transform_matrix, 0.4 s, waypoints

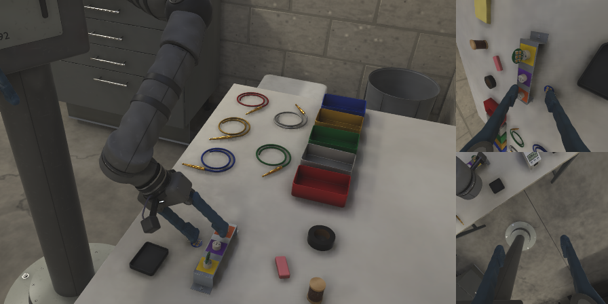R 399 -195 328, 0 0 -100, 16 -99 0, 124. L 635 118 40, 32 49 -81, -72 -43 -54, 62. Camera 1170 -301 744, -61 53 -59, 64 77 3
right matrix: 0.986 0.164 -0.001 0.399 0.164 -0.986 0.002 -0.195 0.000 -0.002 -1.000 0.328; gripper: 0.124
left matrix: 0.612 -0.723 0.321 0.635 -0.761 -0.428 0.487 0.118 -0.215 -0.543 -0.812 0.040; gripper: 0.062

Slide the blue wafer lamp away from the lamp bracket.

right matrix: 0.986 0.164 -0.001 0.399 0.164 -0.986 0.002 -0.195 0.000 -0.002 -1.000 0.327
left matrix: 0.641 -0.705 0.303 0.628 -0.740 -0.465 0.486 0.114 -0.202 -0.536 -0.820 0.062; gripper: 0.022
